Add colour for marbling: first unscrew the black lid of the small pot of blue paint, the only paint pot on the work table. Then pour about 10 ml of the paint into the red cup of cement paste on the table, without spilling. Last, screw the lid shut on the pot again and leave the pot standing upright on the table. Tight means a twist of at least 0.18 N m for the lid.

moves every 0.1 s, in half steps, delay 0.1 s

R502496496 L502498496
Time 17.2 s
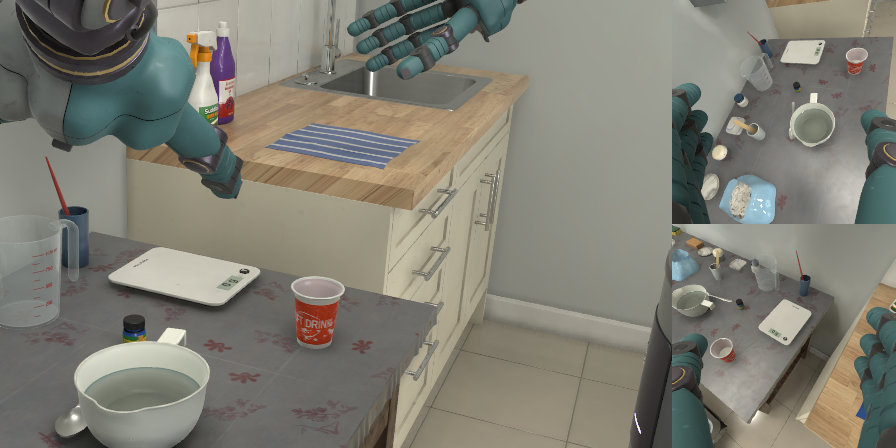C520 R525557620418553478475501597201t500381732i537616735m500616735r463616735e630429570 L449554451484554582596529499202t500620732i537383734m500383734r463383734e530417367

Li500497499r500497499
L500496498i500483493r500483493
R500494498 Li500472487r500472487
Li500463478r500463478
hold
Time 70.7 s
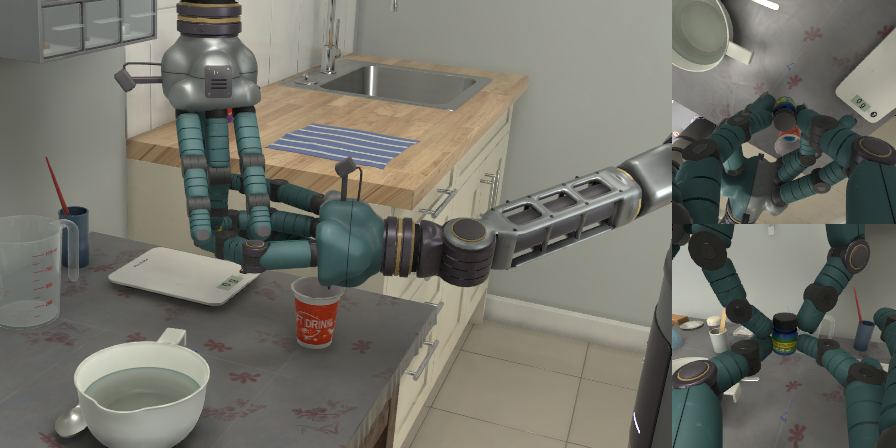C520 R464610539400500505505499600025t500472731i537624732m500526735r463624732e649580579 L462600540503600497472504596028t500530732i537336707m500474735r463336706e545467486

Lt500495498i500501501m500508497r500501501
L502498496500502502500t500485494i500508506m500522490r500508506
L502498498500516500500t500475490i500510508m500535483r500510508
L502496498500534498500t500473488i500510508m500539481r500510508
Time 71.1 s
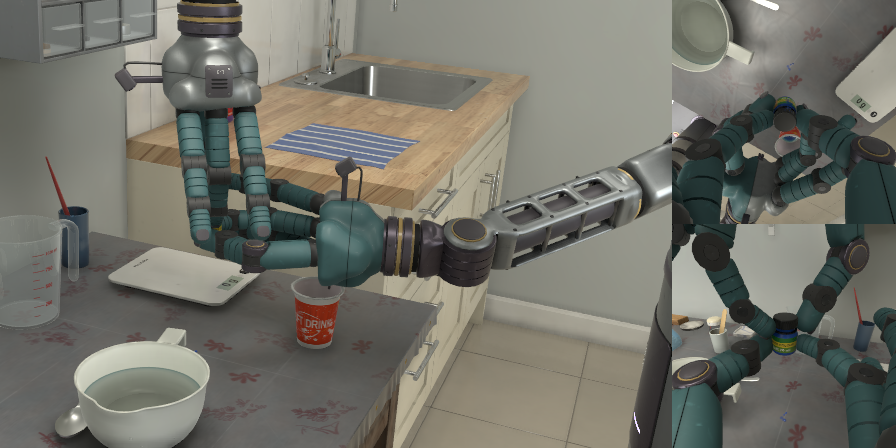C520 R464610539400500505505499600025t500472731i537624732m500526735r463624732e649580579 L463601540503600497474504596024t500529732i537340710m500476734r463340710e545467486

L500496496500560498500t500473489i500510508r500510508
L500496496500582498500i500510507r500510507
L500496496500590496500i500511507r500511507
L500496496500590496500i500511507r500511507
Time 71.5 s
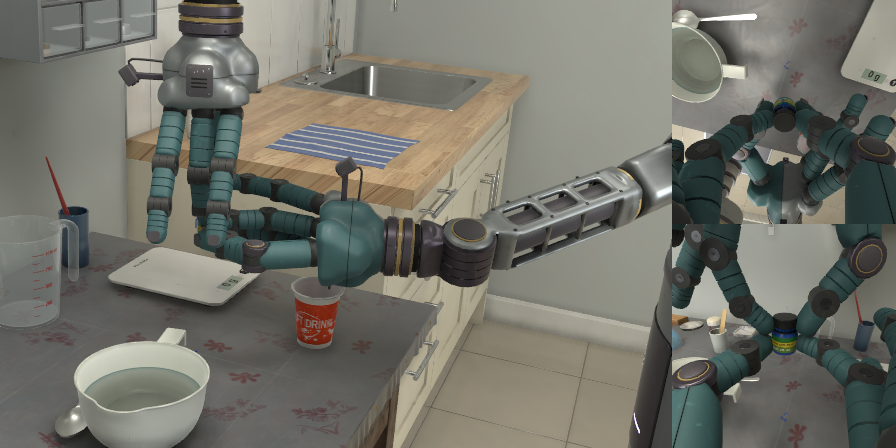C520 R464610539400500505505499600025t500472731i537624732m500526735r463624732e649580579 L462601540503600495516504599023t500527731i537351719m500476734r463351719e543466484

L500496496500592496500i500511506r500511507
L500496496500592496500i500511506r500511506
L500496496498590496500i500511506r500511506
L500496498498586498500i500510505r500510505
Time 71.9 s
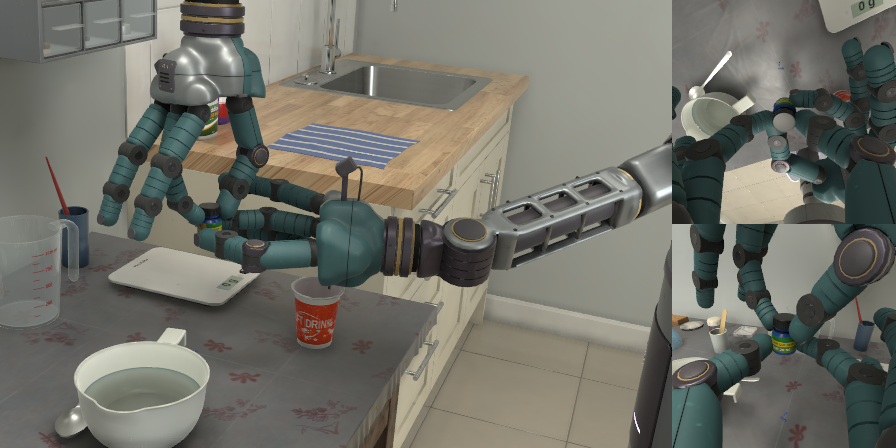C520 R464610539400500505505499600025t500472731i537624732m500526735r463624732e649580579 L462601540501600494577503564023t500527731i537365726m500476734r463364727e538464480

L500496498500568498500i500508504r500508504
L500494496500548498500
L500494496500530498500
L500496496500520498500
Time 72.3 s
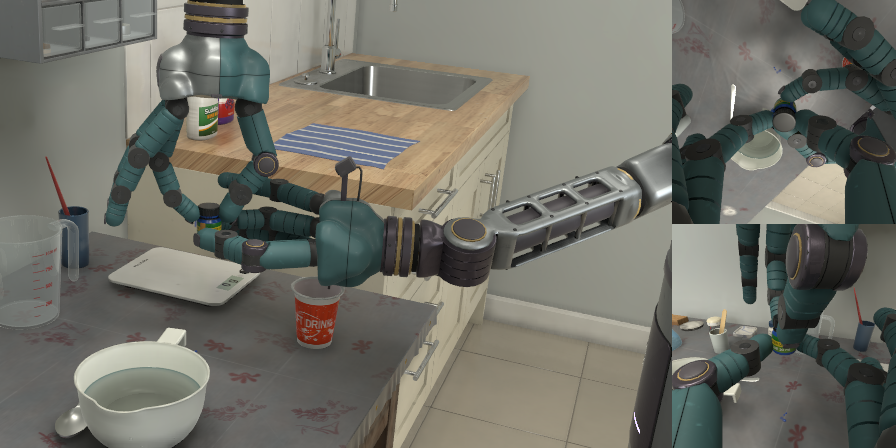C520 R464610539400500505505499600026t500472731i537624732m500526735r463624732e649580579 L462601540499600493599501512023t500527731i537375732m500476734r463375732e535462476

L502496498500516500500
L502496498500516500500
L502496498500518500500e498510506
L502496496500518500500
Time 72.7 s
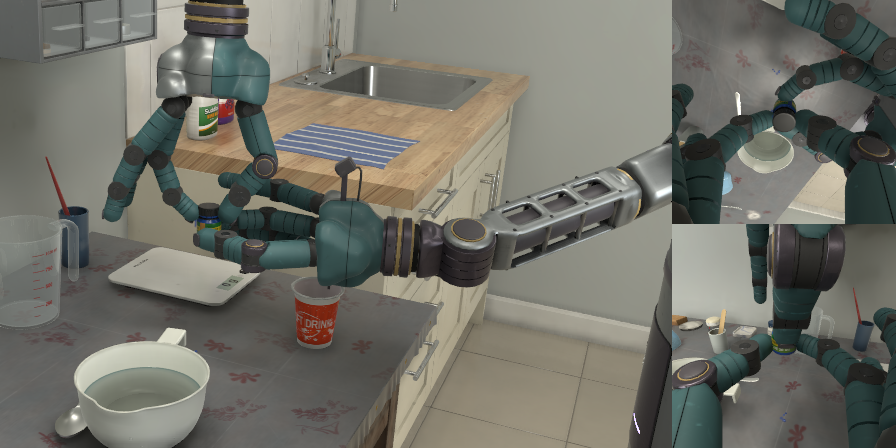C520 R464610539400500506506499600026t500472731i537624732m500526735r463624732e649580579 L462601540499600493600501501023t500527731i537375732m500476734r463375732e534462476

L502494496500514500500
L502496496500510500500
L500496498500508500500
L500496498500506500500
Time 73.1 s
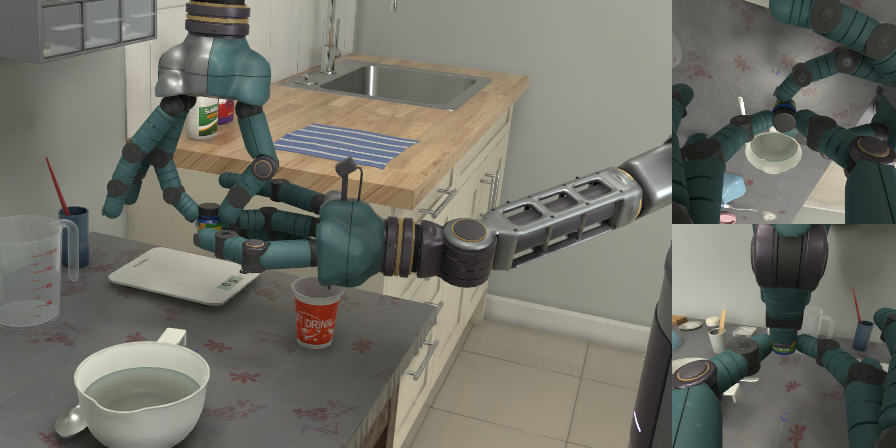C520 R464610539400500506506499600026t500472731i537624732m500526734r463624732e649580578 L462601540499600493600501490023t500527731i537375732m500476734r463375732e534462476

R502496498500500500500 L502496496500500500500
L502496496
hold
hold
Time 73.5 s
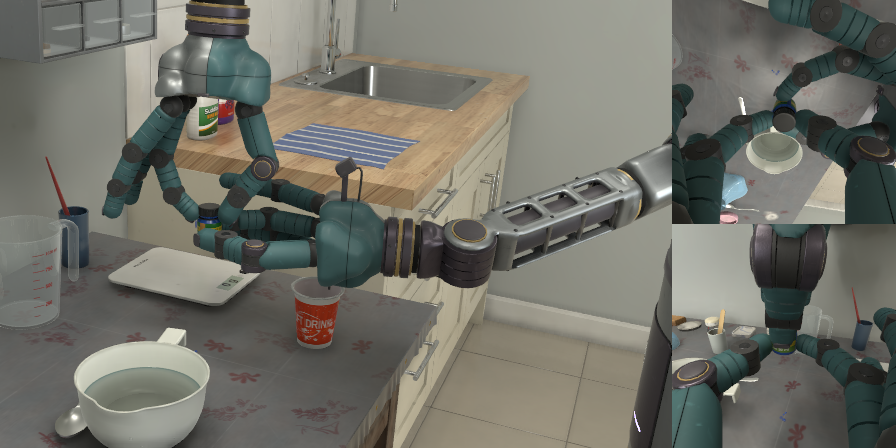C520 R464610539400500507507499600026t500471731i537624732m500526734r463624732e649581578 L462601540499600493599500490023t500527731i537375732m500476734r463375732e534462476

hold
Rt500522491m500465485 L500496496500496500500
R502496496t500509497m500485495 L502496496500490500500
R504496496t500499500m500500501 L502496496500488502500
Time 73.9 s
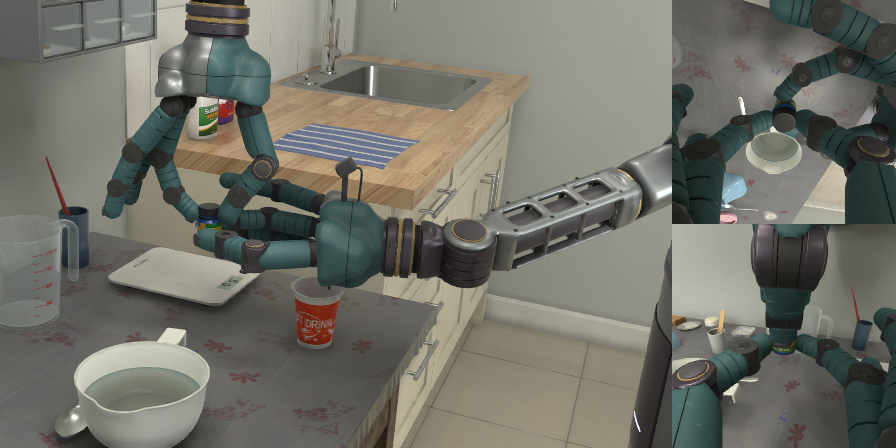C520 R464610539400500507507499600026t500471731i537624732m500526734r463624732e649581578 L462601540499600493600500493023t500527731i537375732m500476734r463375732e534462476

R508496497t500499500m500501500 L502496498500488502500
R516496497t500499500m500502500
R526496496t500499500m500502499
R538494495t500496499i500503499m500504499r500503499 L498496496502498500500
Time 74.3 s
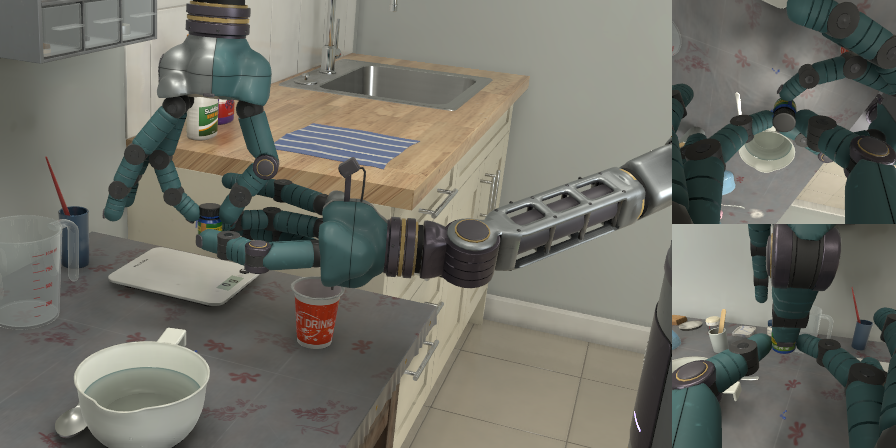C520 R467610539400501506506499600030t500469731i537624732m500528735r463624732e652580578 L462601540499600492600501500023t500527731i537375732m500476734r463375732e535463477

R549494494t500489500i500520490m500510500r500520490 L494496496502496500500
R556492500500500498500t500485500i500522488m500514500r500522488 L484498495502492500500
R557488510500500496500t500488501i500526483m500512500r500526483 L476502496502486500500
R552482526499498490500i500521485r500521485 L464504495502480502500
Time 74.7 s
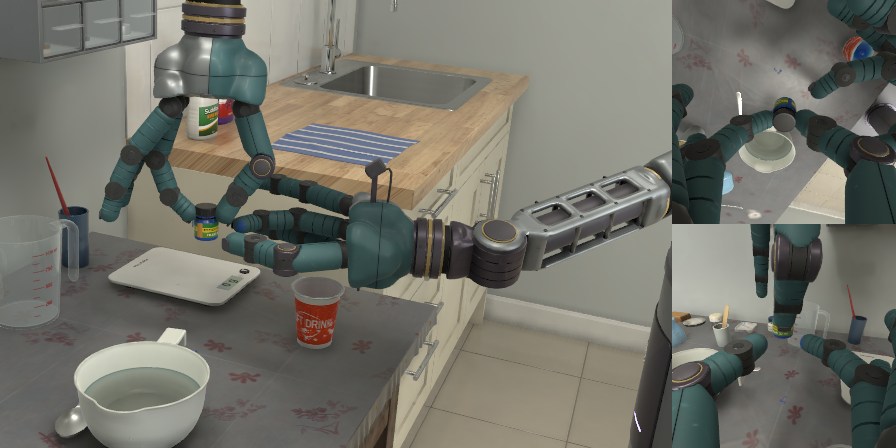C520 R478610539400502507507499600052t500458731i537642723m500539735r463642723e663575579 L460601539499600493600501505023t500527731i537375732m500476734r463375732e533465477

R545474539499498486500i500516488r500516488e535412543 L458506493502476502500
R538466553499500480500i500510492r500510492e531400544 L456510493502474502500
R534464561500500478500i500505496r500505496e529396540 L456518495504474502500
R532462562500500476500i500503497r500503497e525390538 L456538493504474504500
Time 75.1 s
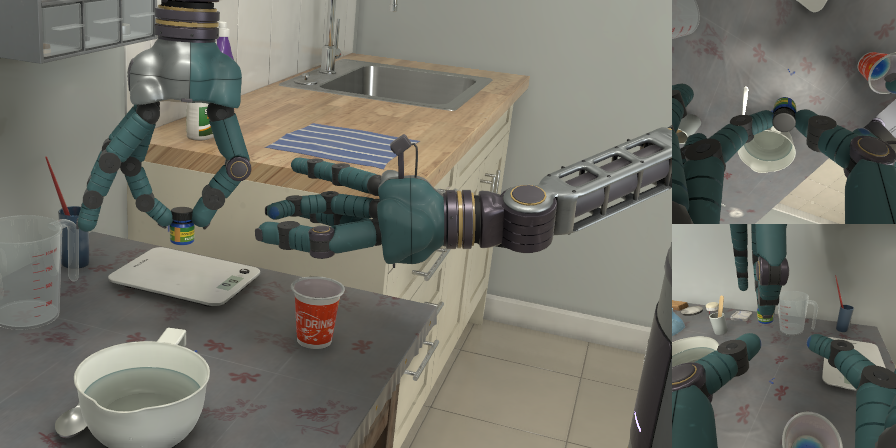C520 R487605549401515506507500600061t500454732i537662709m500544735r463662709e670554588 L450604539500600493597501524023t500527731i537375732m500476734r463375732e528474476

R532462562500500476500e522386532 L456560493504476504500
R532462562500500478500e514376529 L460580495504478504500
R532462562500500478500e510374523 L464588495504482504500
R530464562500500478500r500501500e505374516 L476592496504486504500
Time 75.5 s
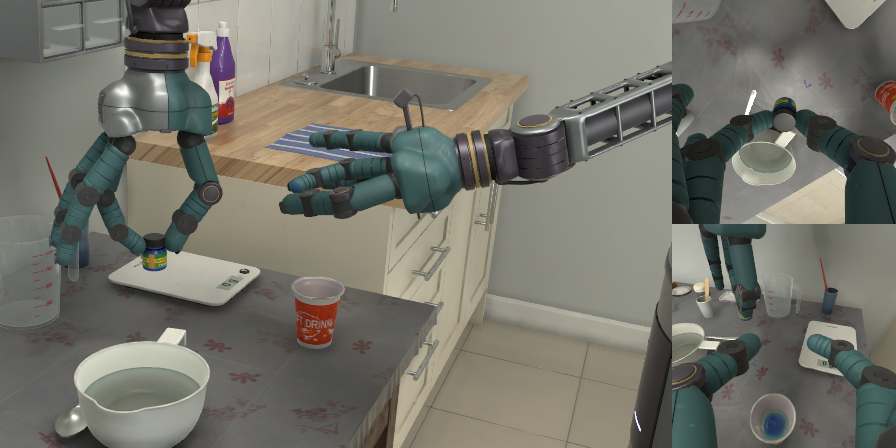C520 R494600561405530506506500600061t500454732i537663707m500544735r463663707e674534593 L442616538500600494592502539023t500527731i537375732m500476734r463375732e522488476

R530464560500502478500 L486586497504492504500
R526466552501502480500e488382505 L494580498
R519472541501500484500e486402501 L498572498
R514480527501500490500e482430499 L502554498
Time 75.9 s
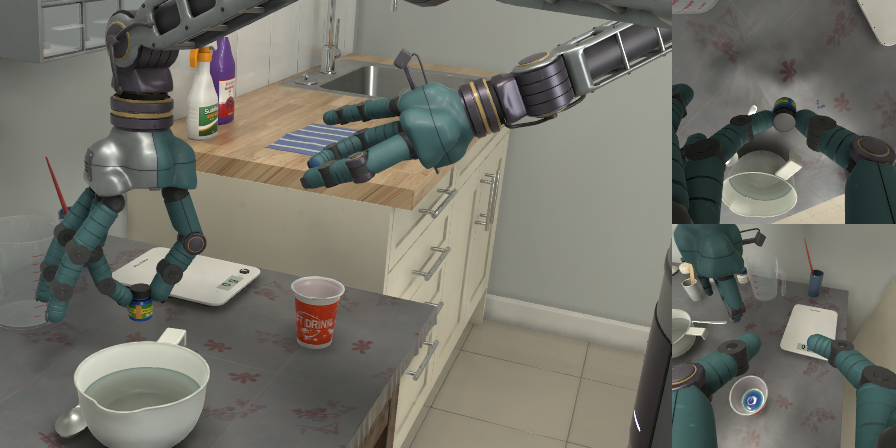C520 R500594574411546506507500600061t500454732i537664706m500544735r463664706e674505596 L438635538500600494589503546023t500527731i537375732m500476734r463375732e518507475

R507484517502502494500e484454501 L500528500
R506494504e488486501 L504522496
Re494502502 L500516498
L502514496
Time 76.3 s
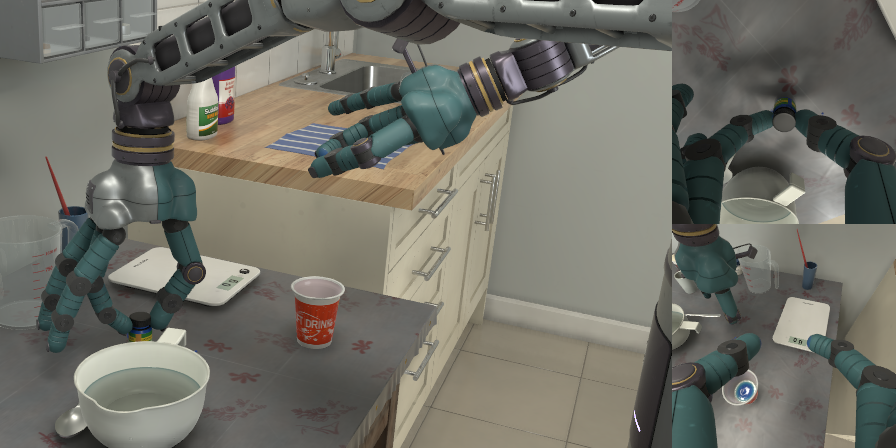C520 R502591579414551506507500600061t500454732i537664706m500544735r463663707e672494595 L438645538499600495589503546023t500527731i537375732m500476734r463375732e518517475

R500496498 L502508496
L502500496
hold
hold
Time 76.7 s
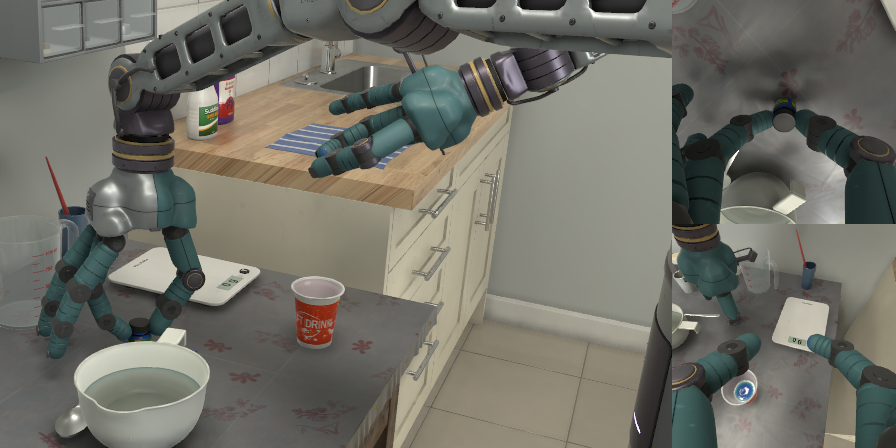C520 R502591579414550507507499600061t500454732i537664706m500544735r463663707e672494595 L438647538499600495589504546023t500527731i537375732m500476734r463375732e518517475

L504498496500498500500t500481492m500530487
L504498496500496500500t500493498m500511497
Lt500501500m500499500
L502496494
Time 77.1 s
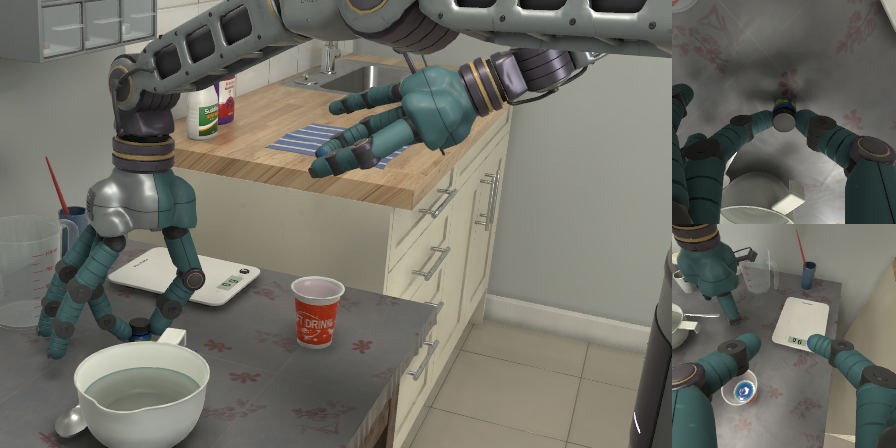C520 R502591579414550507507499600061t500454732i537664706m500544735r463663707e672494595 L438647538499600495588504547024t500527731i537375732m500476734r463375732e518518475

L502496494t500502500m500499500
L502492496t500502500m500499500
L504480496t500506500i500493497m500494500r500493497
L504464496t500513500i500479489m500487499r500478488
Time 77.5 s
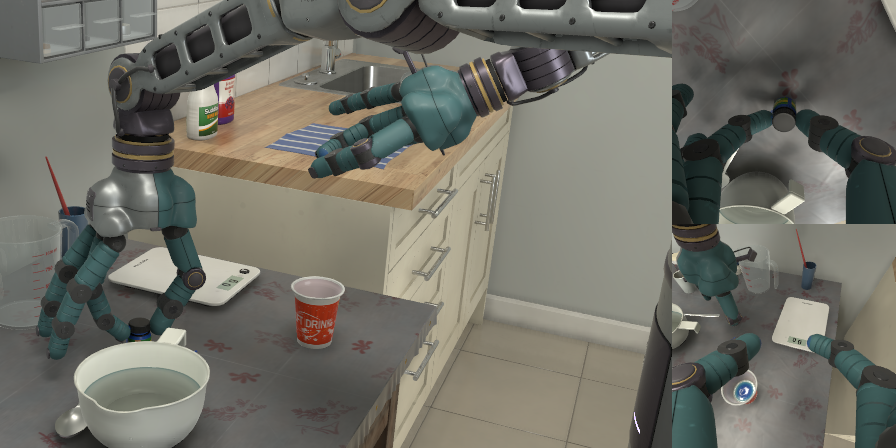C520 R502592579414550507507499600061t500454732i537664706m500544735r463663707e672494595 L438647538499600495588503547029t500530731i537375732m500473735r463375732e518517475

L504442494t500517500i500478488m500483499r500474484
L504428494t500519500i500478486m500482500r500475483
L509430491504500504500i500480485m500487500r500481486
L513440485506500506500i500484488
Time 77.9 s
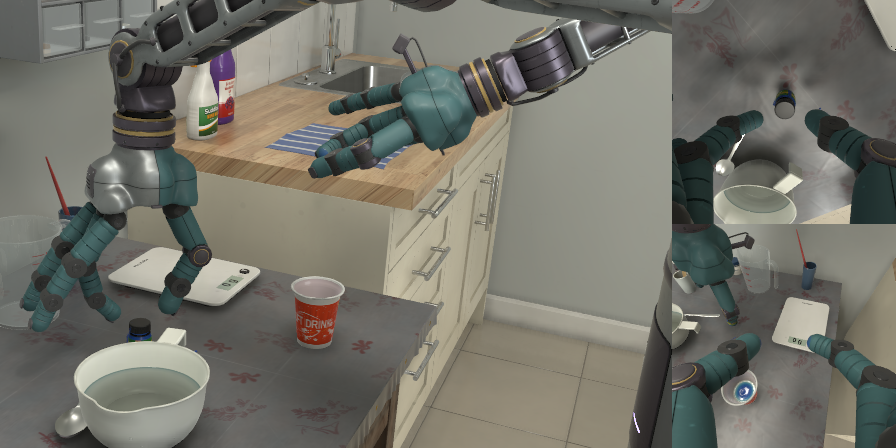C520 R502591579414550507507499600061t500454732i537664706m500544735r463663707e673494595 L438637538498600496588504547060t500546732i537353720m500457734r463350718e519505476

L517444483508500507500i500490492r500492494
L519444481507500509500i500496496
L524448476511500513500r500498498
L528452474513500515500i500499499
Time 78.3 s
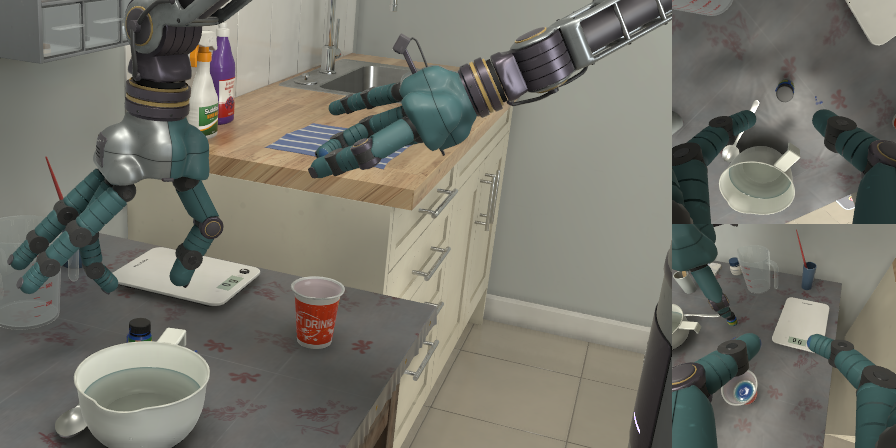C520 R502592579414550507507499600061t500454732i537664706m500544735r463663707e673494595 L441625535492600502588506547075t500553732i537337708m500450734r463336707e525479476

L530456470513500515500
L535462466515500517500r500495496
L539470463519500519500
L541472461518500521500r500496496
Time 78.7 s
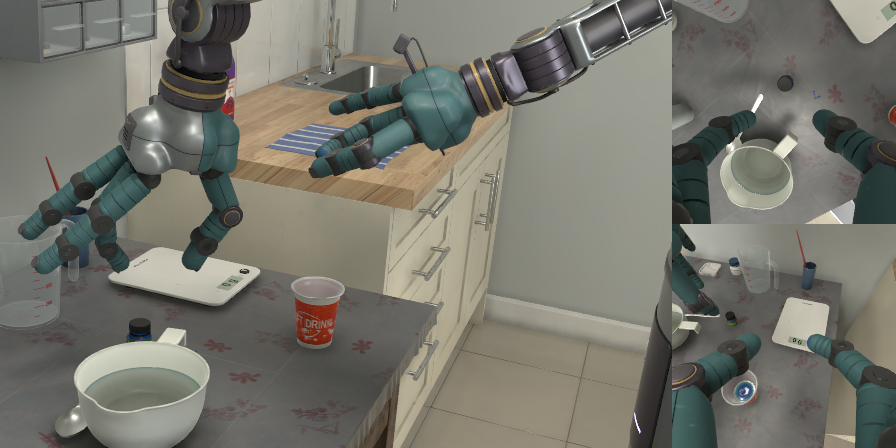C520 R502592579414550507507499600061t500454732i537664706m500544735r463663707e673494595 L447616530478597514587513548075t500553732i537336707m500450734r463340710e533455470

L539472461518500521500
L530478470515500515500
L520488479509500509500
L509494491
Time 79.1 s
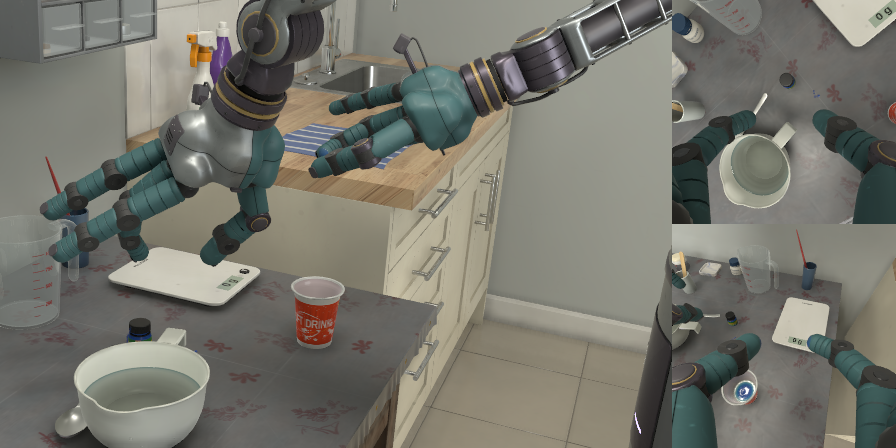C520 R502591579414550507507499600061t500454732i537664706m500544735r463663707e673494595 L455610523462588528584520550075t500553732i537336707m500450734r463336706e536440460

hold
hold
hold
hold
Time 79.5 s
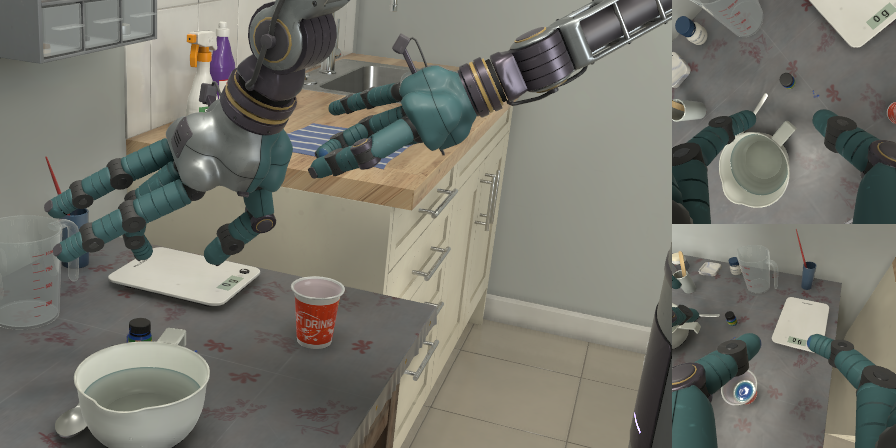C520 R502592579414550507507499600061t500454732i537664706m500544735r463663707e672494595 L455610522461588529584521550075t500553732i537336707m500450734r463336706e535439459

hold
hold
hold
hold
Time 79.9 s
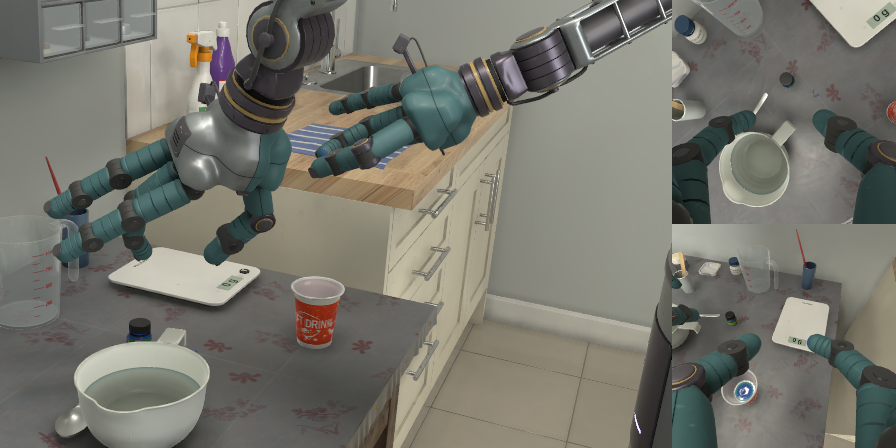C520 R502591579414550507507499600061t500454732i537664706m500544735r463663707e672494595 L455610522462588529584520550075t500553732i537336707m500450734r463336706e535439459

hold
hold
hold
hold
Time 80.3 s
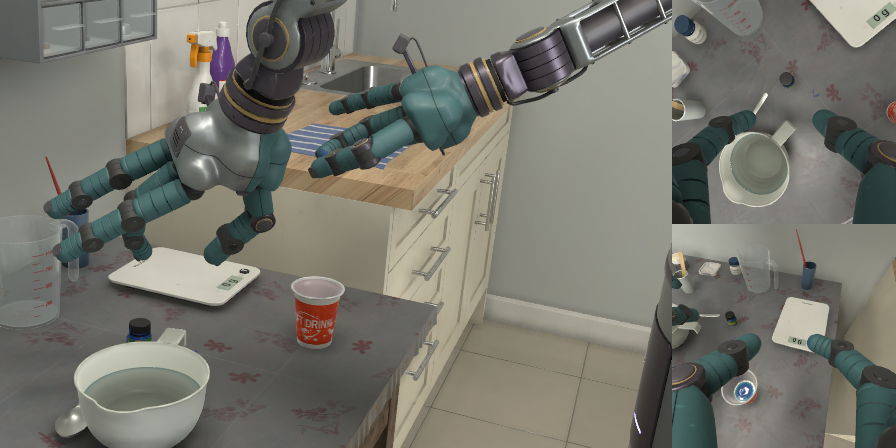C520 R502591579414550507507499600061t500454732i537664706m500544735r463663707e672494595 L455610522462588529584520550075t500553732i537336707m500450734r463336706e535439459

hold
hold
hold
hold
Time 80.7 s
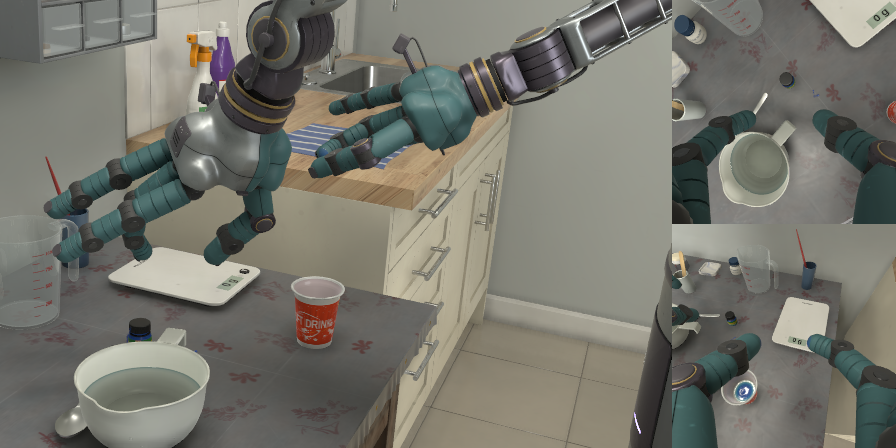C520 R502591579414550507507499600061t500454732i537664706m500544735r463663707e672494595 L455610522462588529584520550075t500553732i537336707m500450734r463336706e535439459

done
